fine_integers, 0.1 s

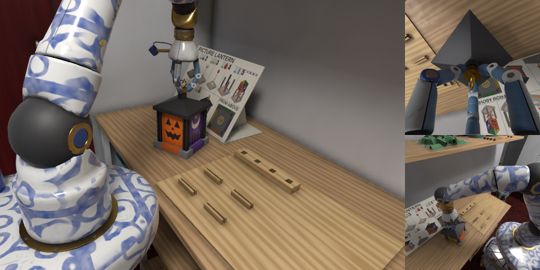R 466 319 210, 0 2 -100, 78 63 1, 21, tips 0 -19 146, 16 10 146, -15 10 147. Base. Camera 36 -435 496, 50 73 -46, 84 -54 5
46606,31882,21043,-13532,-28226,-230,2149,0,-1948,14586,1584,979,14604,-1485,1039,14658,0,0,0

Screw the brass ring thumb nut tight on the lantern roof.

46419,31794,21014,-19830,-24171,-200,669,0,-1214,14290,621,416,14110,-583,106,14148,17,3,3
